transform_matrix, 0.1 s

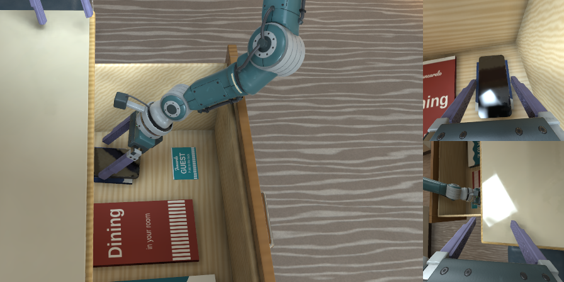R 340 -45 316, 7 42 -91, 59 -75 -30, 80. L 374 87 31, 39 -47 -79, -77 -64 0, 80. Camera 986 738 1208, -53 -34 -78, -63 77 9
right matrix: 0.802 0.593 0.073 0.340 0.516 -0.749 0.415 -0.045 0.301 -0.295 -0.907 0.316; gripper: 0.080
left matrix: 0.507 -0.767 0.394 0.374 -0.604 -0.642 -0.472 0.087 0.614 0.001 -0.789 0.031; gripper: 0.080

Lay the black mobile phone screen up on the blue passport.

left matrix: 0.506 -0.767 0.394 0.366 -0.604 -0.641 -0.473 0.097 0.615 0.001 -0.788 0.063
